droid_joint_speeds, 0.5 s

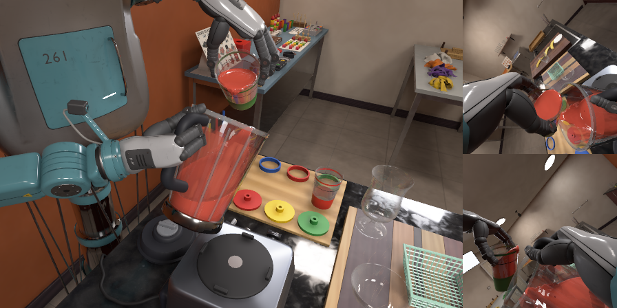R joints 34 32 -55 104 71 2 58, 465 24 393, 0 100 6, 98 -1 18, 0, tips 45 53 117, 21 40 66, 5 40 64. L joints 113 20 -98 100 77 -104 100, 465 112 460, -8 14 -99, -88 -47 0, 66, tips 15 -6 124, 21 -88 125, 4 -87 125. Torso joints 570. Base. Camera 793 -310 651, -51 65 -56, 76 64 5

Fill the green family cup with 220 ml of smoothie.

[0.00, 0.00, 0.00, 0.00, 0.00, 0.00, 0.00, 1.00, 0.000, 0.000, 0.000, 0.000, 0.000, 0.000, 0.000, 0.000, 0.000, 0.00, 0.00, 0.00, 0.00, 0.00, 0.00, 0.00, 0.47, 0.000, 0.000, 0.000, 0.000, 0.000, 0.000, 0.000, 0.000, 0.000, 0.000, 0.000, 0.000, 0.000]
